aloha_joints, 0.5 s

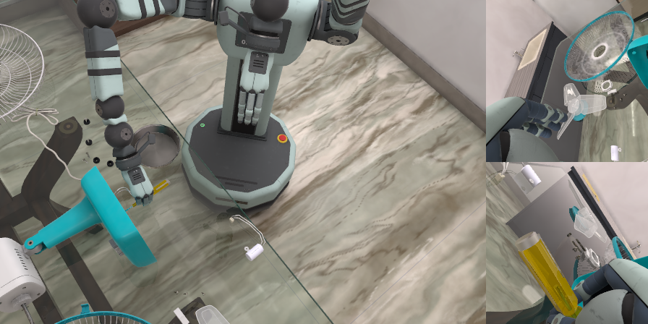R joints 121 39 18 95 -8 -2 -71, 586 -238 53, 19 4 -98, 76 63 17, 0, tips 12 33 103, 15 40 103, 5 39 52, -9 36 47. L joints 157 -3 63 72 72 -37 -15, 484 -18 423, 0 0 -100, -100 0 0, 81, tips 13 10 103, 18 -89 104, 3 -89 105, -11 -90 102. Torso joints 636. Camera 1059 -27 1133, -51 3 -86, -13 99 11
[2.734, -0.061, 1.098, 1.264, 1.250, -0.641, -0.267, 1.00, 0.013, 0.010, 0.103, 0.018, -0.089, 0.104, 0.003, -0.089, 0.105, -0.011, -0.090, 0.102, 2.114, 0.676, 0.311, 1.659, -0.133, -0.037, -1.247, 0.00, 0.012, 0.033, 0.103, 0.015, 0.040, 0.103, 0.005, 0.039, 0.052, -0.009, 0.036, 0.047, 0.636]

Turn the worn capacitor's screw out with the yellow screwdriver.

[2.733, -0.059, 1.097, 1.265, 1.249, -0.640, -0.268, 1.00, 0.013, 0.010, 0.103, 0.018, -0.089, 0.104, 0.003, -0.089, 0.105, -0.011, -0.090, 0.102, 1.902, 0.873, 0.376, 1.673, -0.564, 0.077, -1.440, 0.00, 0.016, 0.061, 0.089, 0.020, 0.018, 0.089, 0.005, 0.038, 0.053, -0.009, 0.036, 0.047, 0.636]
